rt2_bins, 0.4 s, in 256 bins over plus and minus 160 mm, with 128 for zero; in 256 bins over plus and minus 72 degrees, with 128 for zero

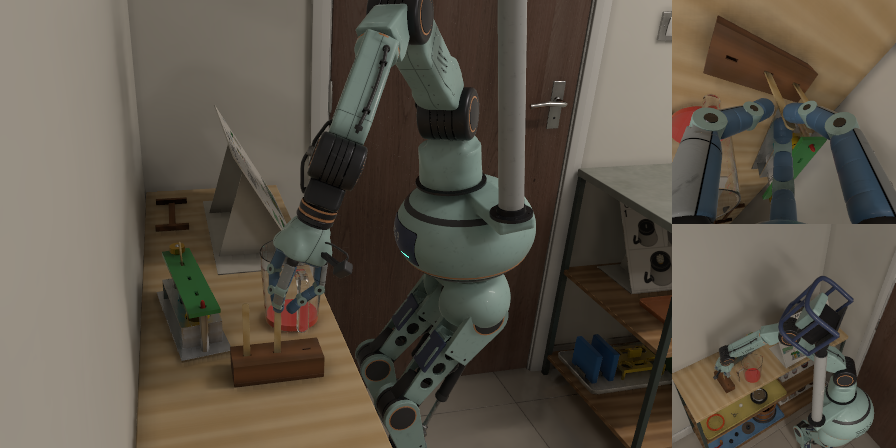R 428 456 134, 34 0 -94, 94 0 34, 7, tips 0 -19 147, 8 3 146, -7 3 145. Base. Camera 576 1390 697, -22 -89 -41, -97 23 3

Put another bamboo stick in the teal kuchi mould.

0 140 114 174 128 128 110 255 128 128 128 125 129 127 131 129 127 128 128 128
